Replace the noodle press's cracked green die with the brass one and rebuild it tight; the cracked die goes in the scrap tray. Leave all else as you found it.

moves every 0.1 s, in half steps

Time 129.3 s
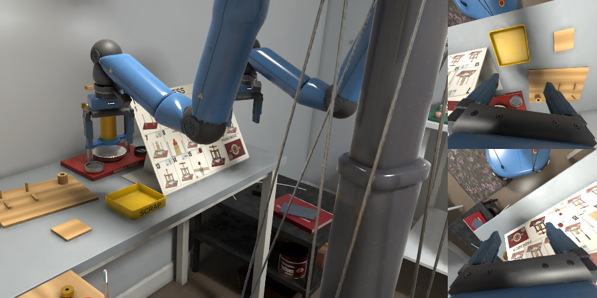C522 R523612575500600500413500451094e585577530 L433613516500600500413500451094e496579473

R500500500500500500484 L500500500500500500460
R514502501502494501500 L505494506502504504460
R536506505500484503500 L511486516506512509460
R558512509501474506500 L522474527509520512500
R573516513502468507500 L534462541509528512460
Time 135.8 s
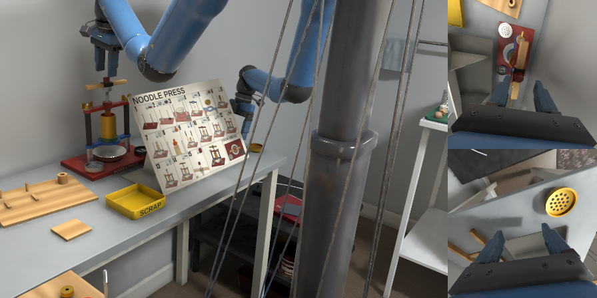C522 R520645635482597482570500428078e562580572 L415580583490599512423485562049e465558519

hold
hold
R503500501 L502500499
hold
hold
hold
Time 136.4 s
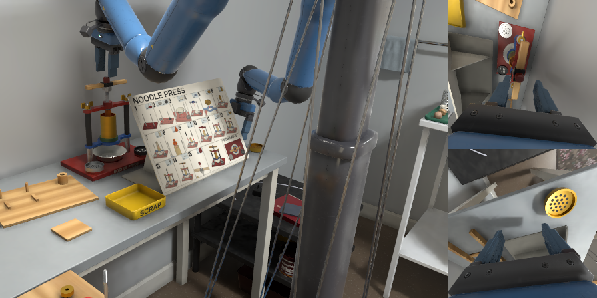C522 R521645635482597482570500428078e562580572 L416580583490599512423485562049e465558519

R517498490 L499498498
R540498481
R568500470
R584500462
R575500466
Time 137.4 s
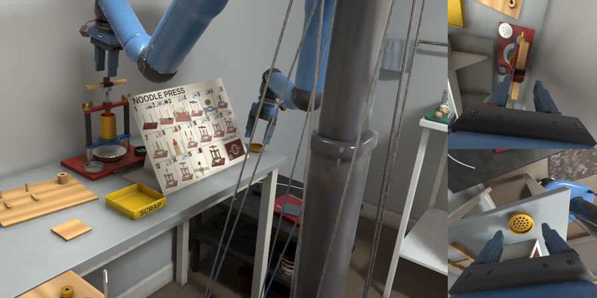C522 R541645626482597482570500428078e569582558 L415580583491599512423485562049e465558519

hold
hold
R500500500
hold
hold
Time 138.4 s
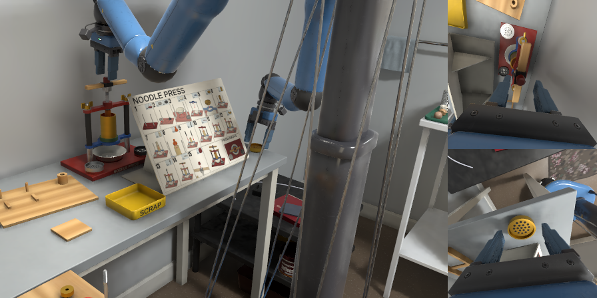C522 R540650626482597482570500428078e568582559 L416583582493599509422489562049e464557519

R501522502 L503554498489500493500
R502510499 L502546496490500492500
R501502497500500500460 L502528496490500492460
R500500500500500500460 L502512496493500495460
R500498500500500500460 L502502499497500499460
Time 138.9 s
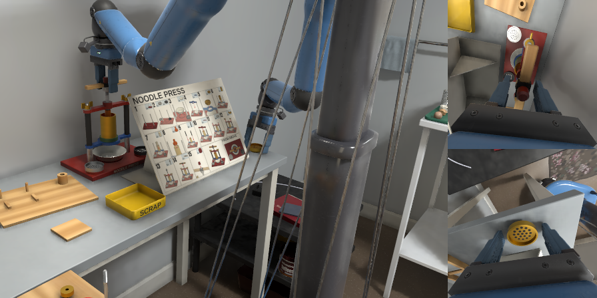C522 R540653626482597482570500428078e568582560 L416593582500600500422500562048e463556520

L500498500500500500500
L500500500500500500467
R500500500500500500460
R500500500500500500490
R500500500500500500490
R500500500500500500490
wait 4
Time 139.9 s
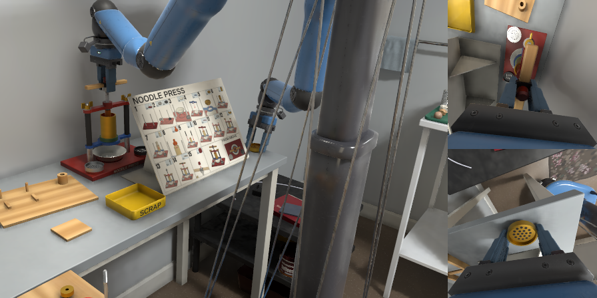C522 R540653626482597482570500428057e568582560 L416593582500600500422500562027e463556521

R502488499 L502500499500454500500
R500474496500502500500 L502500499500408500500
R499458478500512500500 L502500499500394500500
R498448457501522497500 L502500499500392500500
R496448438501528495500 L503500498500392500500
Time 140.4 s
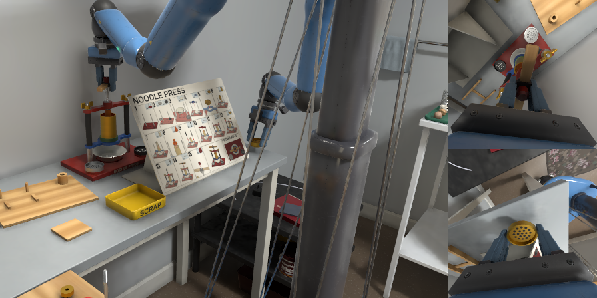C522 R540645621481597484563499422057e570582553 L416593582500600500400500493027e463556521

R493454428501534495500 L503500498500398500521
R488464424500538496500 L503500498500436500500
R485478439499530498500 L503502498500478500500
R493490472
R499498494
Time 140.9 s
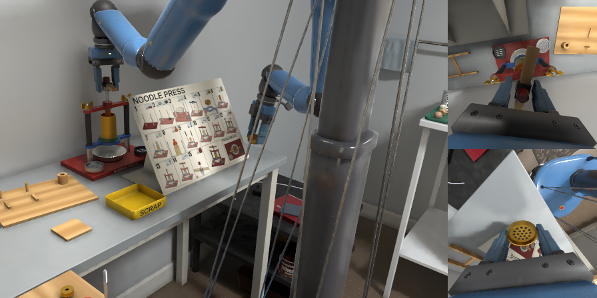C522 R537637605481598490540498408057e576580536 L416593581500600500415500447048e463556520

L499498503
hold
hold
hold
hold
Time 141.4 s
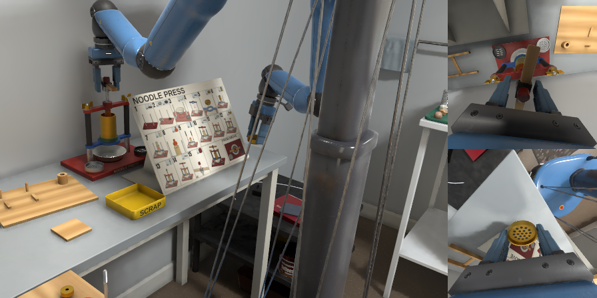C522 R537637605481598490540498409057e576580536 L416593582500600500415500447048e463556521

hold
hold
R489494490500504500500
R474490476500508500500
R455482455500514500500
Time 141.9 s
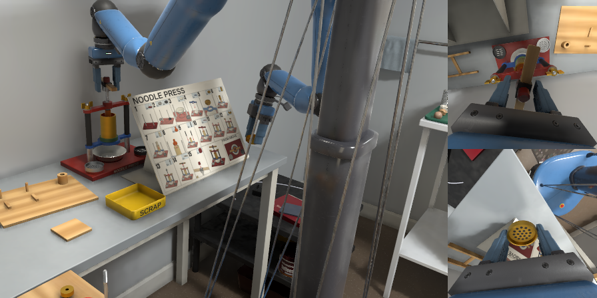C522 R535636603481598490538498407057e578580535 L416593582500600500415500447048e463556521

R439476439501518502500
R429472430501520502500
R424472426501522502500
R423474424501522502500
R424476426499522503500
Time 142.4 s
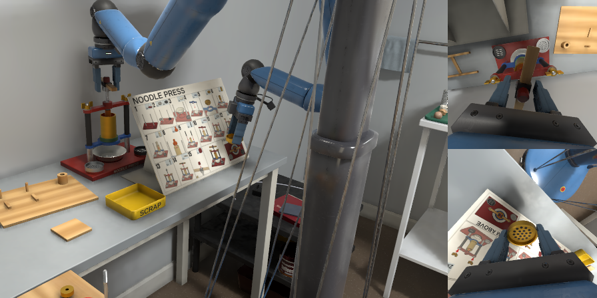C522 R516630584480598496519500402057e591578538 L416593582500600500415500447048e463556521

R429488421499524503500
R434506416499524503500
R445524409499522503500
R455538408500522504500
R459544410500522504500
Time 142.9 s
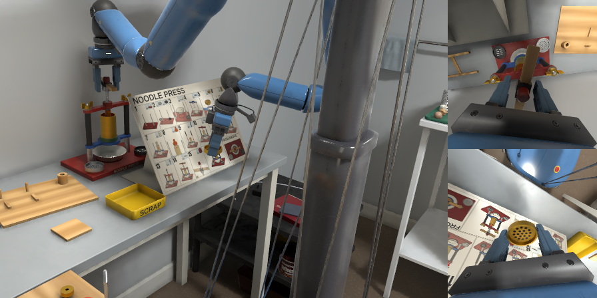C522 R499634560477597501497501400057e592579552 L416593582500600500415500447048e463556521

R459546410498522504500
R459546410498522504500
R460546412499522503500
R468548426499518503500
R477546444499512503500
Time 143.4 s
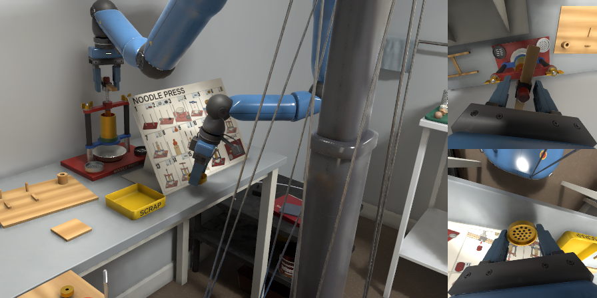C522 R490646538476597506479500402057e580581557 L416593582500600500415500447048e463556521

R487536470
R495522491500502500500
R500512500
R501506502500500500515
R500502500
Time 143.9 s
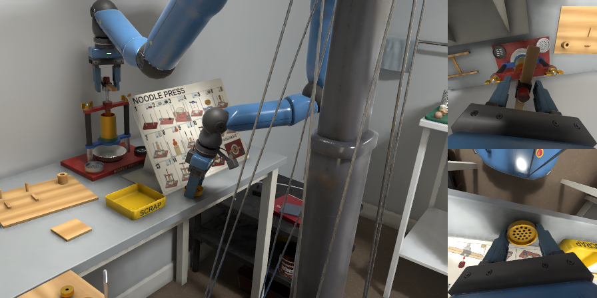C522 R488653533475597506475500403057e576582556 L416593582500600500415500447048e463556521

hold
hold
hold
hold
R500482500 L499480503511508507500
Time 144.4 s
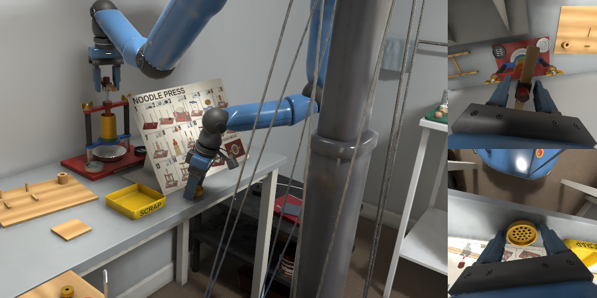C522 R488653533475597507475500403072e576582556 L416593582499600501415500447048e463556521

R498458504500498500460 L496460505521516516500
R489432513502488496460 L496440500517524518500
R479412524504478495460 L493430495511532515476
R470404532505470493500 L486442487507536512500
R466404536507468492460 L479468480503536512500
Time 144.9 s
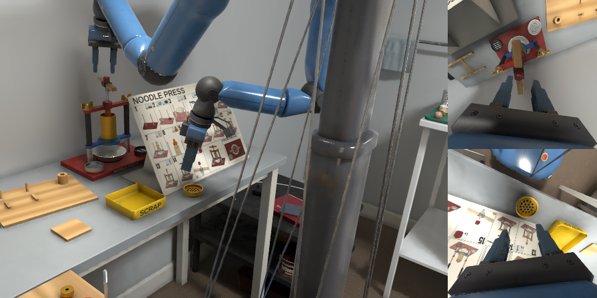C522 R482631538478597505493503400049e574582555 L414577580488598516404492473033e465559517

R462404538506468494468 L477496476498536508500
R461406537505466497500 L480518477493536504500
R457406537507466500500 L483532475489534502500
R452408537507466505500 L485540474486534499500
R450410538507466508500 L486544476486536496500
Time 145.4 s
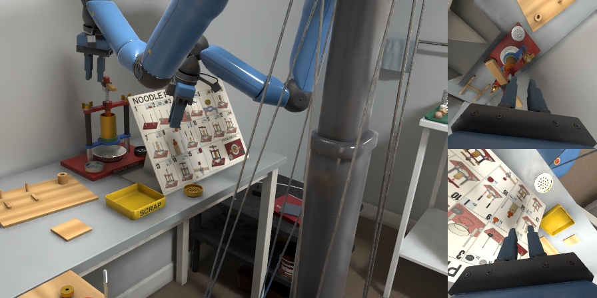C522 R472607548477597503522508403024e559581553 L409583574490599512401489504024e463560514

R447414540508466507500 L485546479486536496500
R440418544511466507500 L484546477488536495500
R436426549511466507500 L486544476489534493500
R433440560513466506500 L491534480489530493500
R430456571514468504500 L495522487489526493500
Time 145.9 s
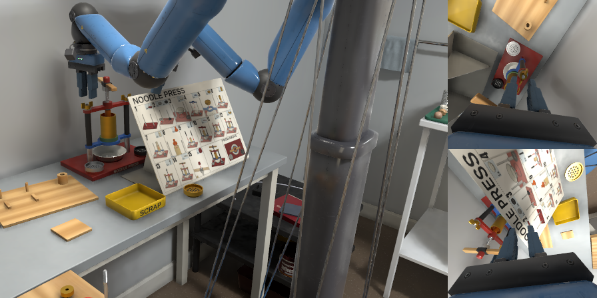C522 R453585563469595504554521419024e538576556 L405596568499600502408499539024e460560512

R433478579512468493500 L497510495
R437500583512468484500 L500502500499504498500
R441520581508468482500
R442534580505468481500
R445546576504470479500
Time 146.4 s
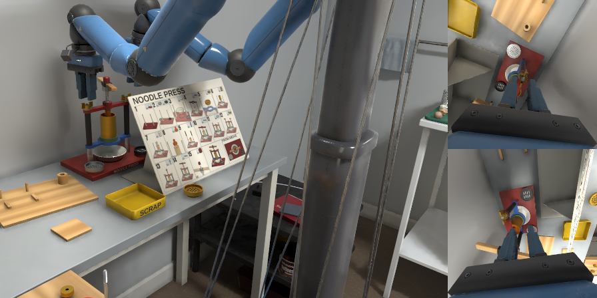C522 R435589586483599503579515441024e518565566 L405597567501600500410501543024e459559513

R449550571502470480500
R462542554501474481500
R477528536499480482500
R491514517499488487500
R499504503499498494500
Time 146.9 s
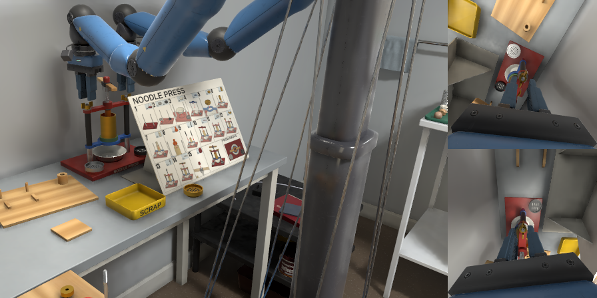C522 R428597597499600500590501457024e504551574 L405597567501600500410501543024e459559513

R502500496499500498500
hold
hold
hold
hold
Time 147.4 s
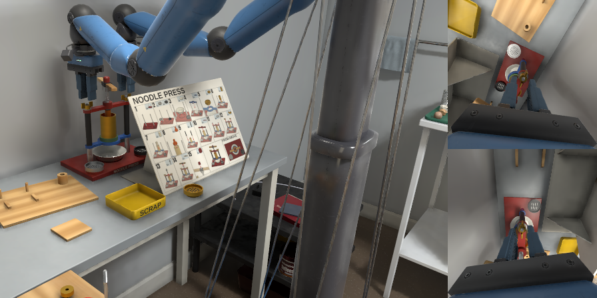C522 R428597597500600500590500457024e504551574 L405597567501600500410501543024e459559513

R498522497500484500500 L497522499500484500500
R499538494500466500500 L496540498500462500500
R499528494500446500500 L499530498500434500500
R499508498500432500500 L500508500500408500500
R500500500500426500500 L500498500500398500500
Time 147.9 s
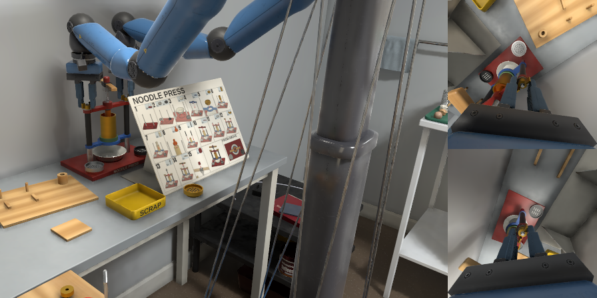C522 R427603596500600500600500501024e504551573 L404603567501600500401501486025e460560512

R502498499500424500500 L500498500498394501500
R502498499500424500500 L500498500498394501500
R502498499500424500500 L500498500501394502500
R502498499500424500500 L500498500501394502500
R500496500500432500500 L500496500500404500500
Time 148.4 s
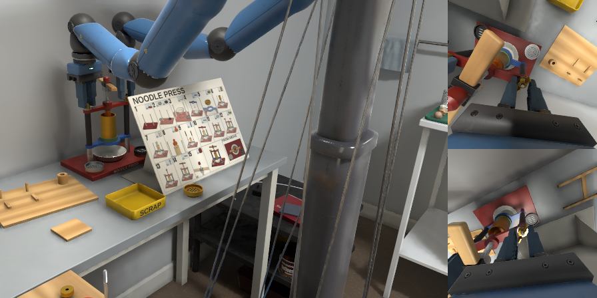C522 R428603596500600500574500567024e504551573 L404603567500600500458500409024e460560512

R500482500500474500500 L502482499500456500500
R500470500500522500500 L502468499500516500500
R500478500500564500500 L502476499500564500500
R502492499500594500500 L500492500500594500500
R500498500500608500500 L500500500499606498500
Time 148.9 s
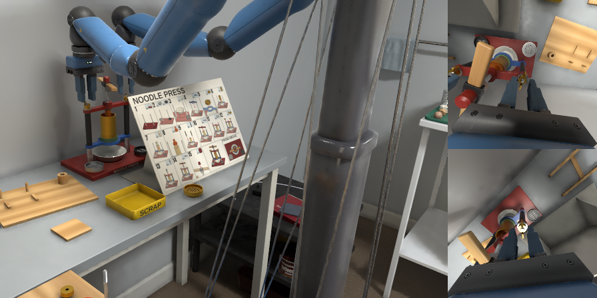C522 R428598596500600500597500526024e504551573 L404598567500600500425500434024e459559512

R500500500500610500500 L500500500500608500500
R500500500500610500500 L502500499500610500500
R502500499500608500500 L502500499500610500500
R502498499500608500500 L502500499500610500500
R500500500500610500500 L500500500500610500500
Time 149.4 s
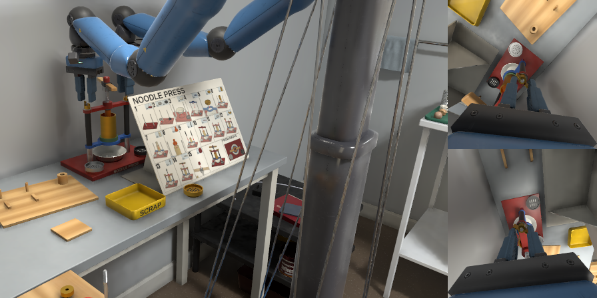C522 R428598596500600500571500429024e504551573 L404598567500600500405500532024e459559512

R500500500500610500500 L500500500500608500500
R500500500500608500500 L500498500500608500500
R500500500500608500500 L502500499500608500500
R500498500500610500500 L500500500500610500500
R502498499500610500500 L500500500500610500500
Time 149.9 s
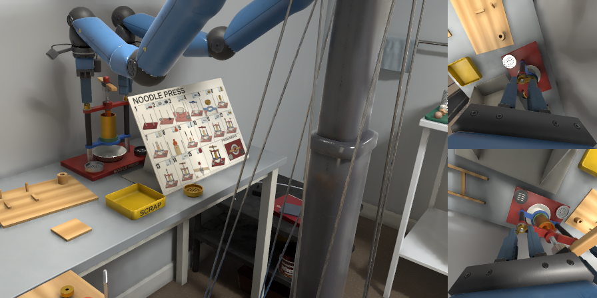C522 R428598596500600500474500403024e504551573 L404598567500600500480501598024e459559513

R502498499500608500500 L500498500500608500500
R502500499500608500500 L502498499500608500500
R500502500500598500500 L502502499500598500500
R500516500500546500500 L500516500500548500500
R500528500500486500500 L500528500500486500500
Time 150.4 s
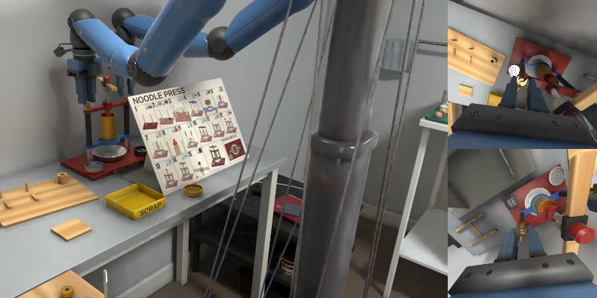C522 R428601596500600500418500443024e504551573 L404601567500600499549501587024e459559512

R502522499499436498500 L500520500501436502500
R500506500500404500500 L500506500501404502500
R500498500500392500500 L500498500500392500500
R500498500500392500500 L502498499500392500500
R499498498498392501500 L501498502500392500500
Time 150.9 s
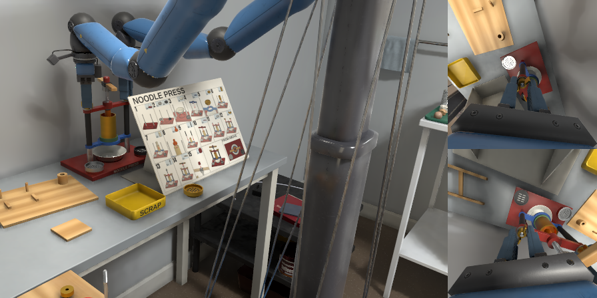C522 R428603596501600500485500401024e504551573 L404602567500600499470501595024e460560512

R499498498498390501500 L501500502500390500500
R500498500500390500500 L500500500500390500500
R500500500500392500500 L500500500500392500500
R499500498500392500500 L500498500500392500500
R499500498500390500500 L500498500500390500500
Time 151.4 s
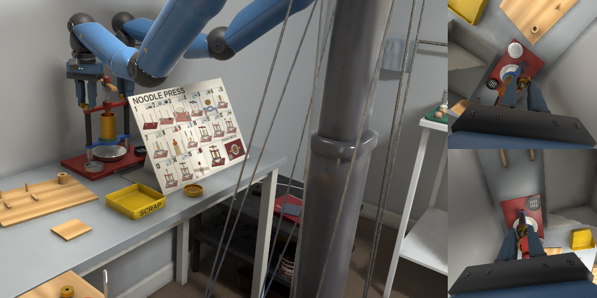C522 R428602596500600500584500446024e504551573 L404602567501600500401501511024e460559512

R501500497500390500500 L500500500501390502500
R501500497500390500500 L500500500501390502500
R502500499500392500500 L500500500500392500500
R502500499500392500500 L500500500500392500500
R502500499500390500500 L500500500500390500500
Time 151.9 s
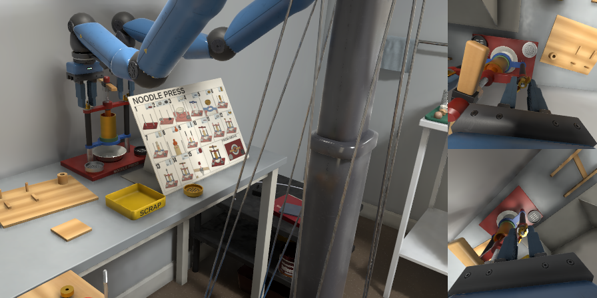C522 R428603596500600500589500546024e504551573 L404603567500600500440500420024e460560512

R502496499500400500500 L502496499500400500500
R500482500500454500500 L502482499500454500500
R498470501500508500500 L500470500502508499500
R500476500500518500500 L500478500502518499500
L502492499500508500500
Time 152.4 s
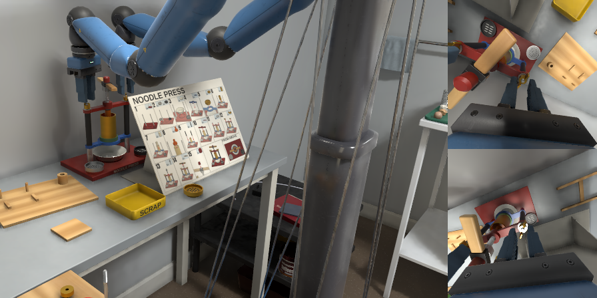C522 R428598596500600500575500566024e504551573 L404598567500600501462501408024e459559512

hold
hold
hold
hold
hold
R500498500500542500500 L500498500500540500500
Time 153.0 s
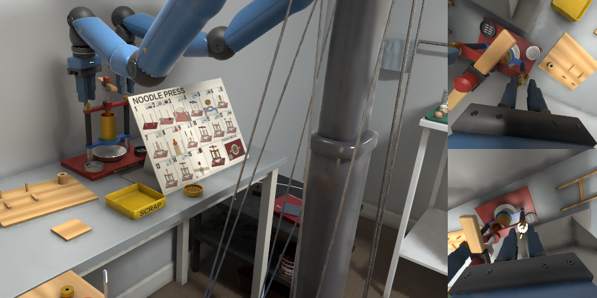C522 R428598596500600500576500566024e504551573 L404598567500600500461500408024e459559512

R500498500500584500500 L500498500500582500500
R500500500500596500500 L500500500500596500500
R500500500500596500500 L500500500500596500500
R500498500500596500500 L500500500500598500500
R502498499500598500500 L500500500500598500500
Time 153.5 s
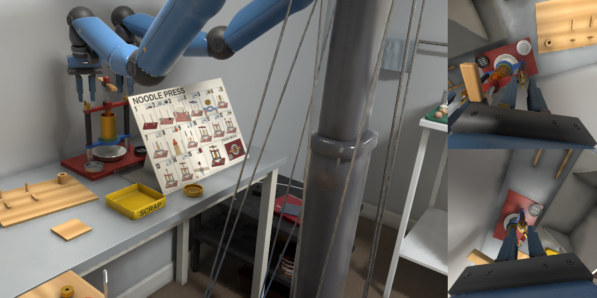C522 R427598596500600500599500485024e503550573 L404598567501600500405501470024e459559512

R502500499500598500500 L500498500500596500500
R502500499500596500500 L500498500500596500500
R500500500500596500500 L499500498500598500500
R500500500500598500500 L499500498500598500500
R500498500500596500500 L500498500500596500500
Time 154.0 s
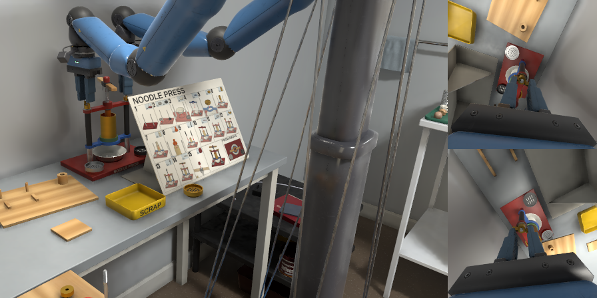C522 R428598596500600500555500416024e504550573 L404598567501600500414501551024e459558513

R500498500500596500500 L500498500500596500500
R500500500500596500500 L502500499500596500500
R502500499500596500500 L502500499500596500500
R502498499500598500500 L500500500500598500500
R500498500500598500500 L500498500500598500500
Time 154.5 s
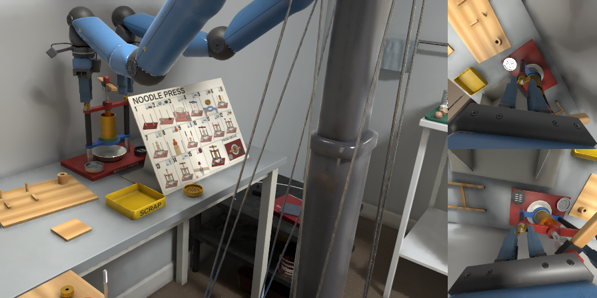C522 R428598596500600500457500410024e504551573 L404598567500600499498501600024e459558513

R500500500500596500500 L500498500502596499500
R500502500500586500500 L500502500502586499500
R502516499500540500500 L500516500501540502500
R502526499500484500500 L500526500500484500500
R502520499500436500500 L500520500500436500500
